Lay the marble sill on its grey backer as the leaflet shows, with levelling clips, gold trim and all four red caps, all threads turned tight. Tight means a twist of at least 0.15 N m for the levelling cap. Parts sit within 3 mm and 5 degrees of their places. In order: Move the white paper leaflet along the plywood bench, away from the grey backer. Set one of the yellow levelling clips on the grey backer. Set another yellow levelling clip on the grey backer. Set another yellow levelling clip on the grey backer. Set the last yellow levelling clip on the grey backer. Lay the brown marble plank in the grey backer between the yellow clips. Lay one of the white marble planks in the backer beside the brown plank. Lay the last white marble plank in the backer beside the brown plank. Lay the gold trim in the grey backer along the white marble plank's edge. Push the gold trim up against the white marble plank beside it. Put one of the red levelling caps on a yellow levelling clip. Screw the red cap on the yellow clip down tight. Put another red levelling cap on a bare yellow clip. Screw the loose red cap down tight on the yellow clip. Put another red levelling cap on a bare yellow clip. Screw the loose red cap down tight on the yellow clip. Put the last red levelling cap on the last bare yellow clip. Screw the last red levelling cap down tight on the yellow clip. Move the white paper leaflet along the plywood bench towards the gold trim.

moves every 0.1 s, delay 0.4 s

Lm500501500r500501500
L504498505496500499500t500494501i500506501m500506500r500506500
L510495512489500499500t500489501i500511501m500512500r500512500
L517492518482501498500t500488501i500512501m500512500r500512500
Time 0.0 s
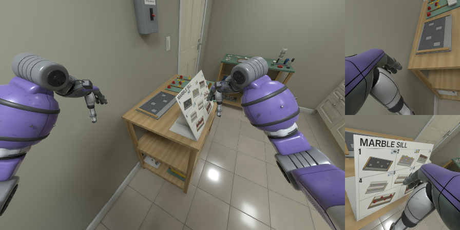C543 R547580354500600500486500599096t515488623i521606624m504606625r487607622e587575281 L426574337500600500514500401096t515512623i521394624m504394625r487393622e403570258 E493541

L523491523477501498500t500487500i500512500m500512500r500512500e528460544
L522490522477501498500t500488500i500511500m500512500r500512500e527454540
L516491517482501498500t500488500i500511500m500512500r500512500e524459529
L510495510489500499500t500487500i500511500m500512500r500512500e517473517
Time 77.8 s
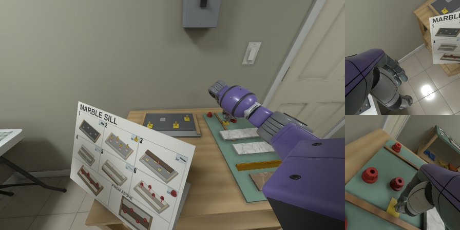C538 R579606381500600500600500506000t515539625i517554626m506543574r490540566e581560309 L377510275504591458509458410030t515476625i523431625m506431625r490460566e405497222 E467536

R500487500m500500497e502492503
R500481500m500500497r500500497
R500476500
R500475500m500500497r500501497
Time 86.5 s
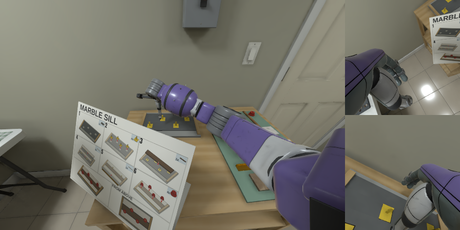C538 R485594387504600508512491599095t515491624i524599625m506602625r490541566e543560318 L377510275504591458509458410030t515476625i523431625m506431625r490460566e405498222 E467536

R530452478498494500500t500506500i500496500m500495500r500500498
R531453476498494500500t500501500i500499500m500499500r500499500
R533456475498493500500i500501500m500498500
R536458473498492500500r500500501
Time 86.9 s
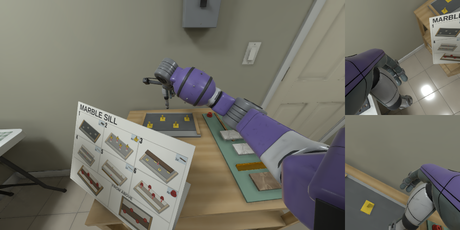C538 R494576380503600508505492600073t515503624i524590625m506593625r490541566e556554319 L377510275504591458509458410030t515476625i523431625m506431625r490460566e405497222 E467536

R540463470498492500500
R542470468498492500500
R546477466498491500500
R548484464498490500500e558477462
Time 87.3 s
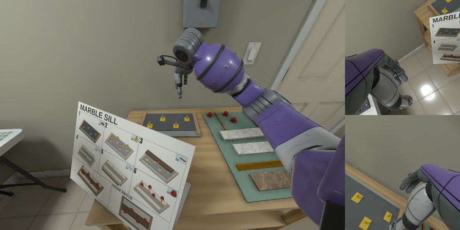C538 R509554369502600507494493600069t515505624i524588625m506590625r490540566e569547318 L377510275504591458509458410030t515476625i523431625m506431625r490460566e405498222 E467536

R547492465498490500500e565465446
R544498466498491500500e563451429
R542504467498491500500e553446417
R541511467498491501500e537458416
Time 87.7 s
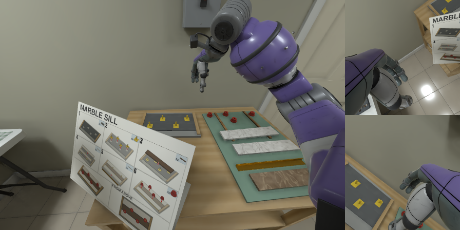C538 R528542355501600506481495598070t515504624i524589625m506589625r490540566e587540311 L377510275504591458509458410030t515476625i523431625m506431625r490460566e405498222 E467536

R543519467498491502500
R543528468498492501500
R539534471498493500500
R536540473499493500500
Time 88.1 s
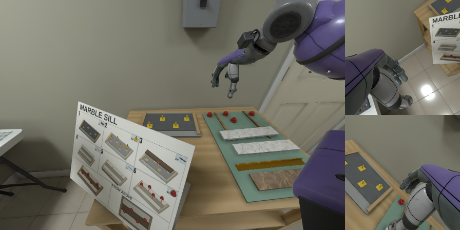C538 R547543341501600504468497595070t515504624i524589625m506589625r490540566e613522283 L377510275504591458509458410030t515476625i523431625m506431625r490460566e405498222 E467536

R534544475499493500500e502515452
R532547476499493500500e500518458
R530548477498493500500e498517466
R530548477498494500500e497517468
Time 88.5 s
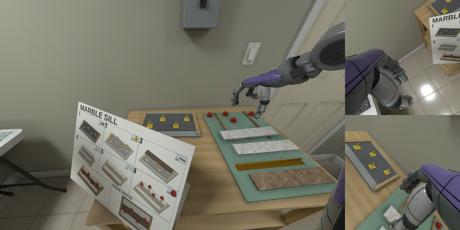C538 R564555328500600502457498590070t515504624i524589625m506589625r490540566e622515251 L377511275504591458509458410030t515476625i523431625m506431625r490460566e405498222 E467536

R527542479499495499500e496516474
R522535482499495499500
R515523489
R507511495
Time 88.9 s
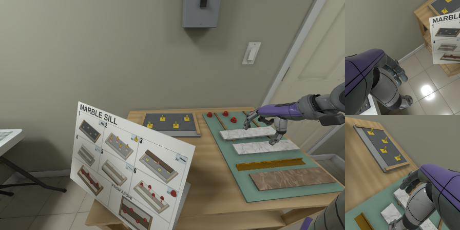C538 R577573319499600501449499586070t515504624i524589625m506589625r490540566e623522232 L377510275504591458509458410030t515476625i523431625m506431625r490460566e405497222 E467536

hold
hold
R500499500500499500500
R500500500
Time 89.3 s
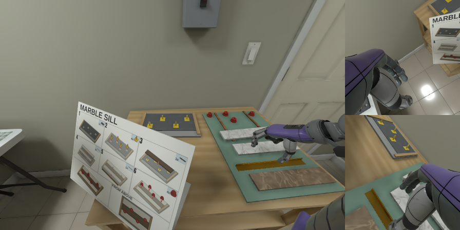C538 R586588312499600500443500582070t515504624i524589625m506589625r490540566e621528223 L377510275504591458509458410030t515476625i523431625m506431625r490460566e405498222 E467536

hold
hold
B500500495
B499500482
